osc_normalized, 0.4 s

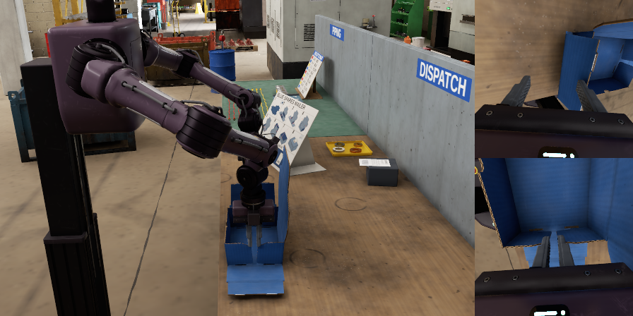R 424 -106 79, 0 6 -100, 100 -3 0, 13. L 435 224 118, -1 -42 -91, -4 -91 42, 76. Base. Camera 370 -1314 759, 1 94 -34, 100 -3 -4

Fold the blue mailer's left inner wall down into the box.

[0.000, 0.000, 0.000, 0.000, 0.000, 0.000, 0.75, -0.019, -0.403, 0.015, 0.005, 0.003, 0.002, -0.38, 0.000, 0.000, 0.000]
